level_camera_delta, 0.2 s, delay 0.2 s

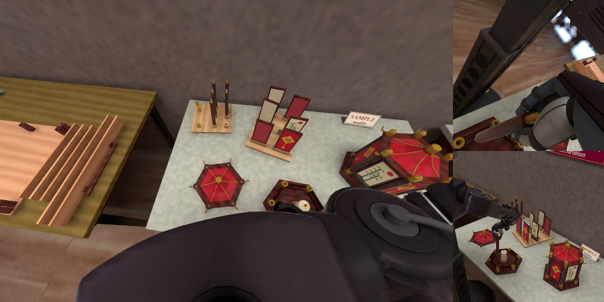R 314 410 6, -1 100 0, -94 0 -34, 12, tips 13 24 105, 21 49 105, 6 48 105, -8 36 47, -18 35 43. Base. Camera 692, 0 88 47, 100 0 0

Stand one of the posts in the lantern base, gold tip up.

R510555479499486499488t502514496i498492497m500495498r500499500l500499501 B500500500
